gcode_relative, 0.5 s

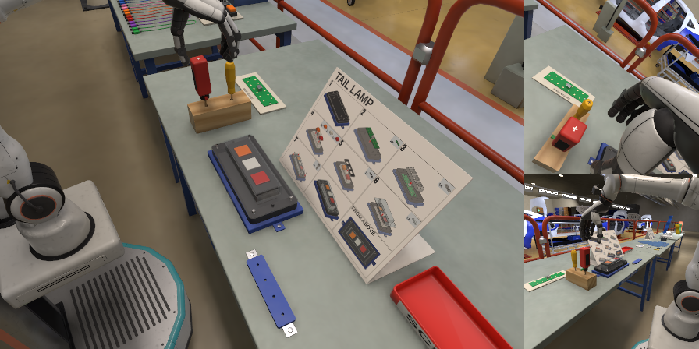R 568 22 1115, -1 1 -100, 99 -17 -1, 86, tips 21 13 176, 30 120 178, 6 120 178, -18 121 173, -39 124 155. Base. Camera 215 -767 1533, 39 58 -72, 83 -56 0

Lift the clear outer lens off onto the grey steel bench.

G91 G1 X-0.1 Y0.1 Z0.0 A0.0 B0.0 C0.0 S85.7
M100 (base) -21.4 -132.1 0.0
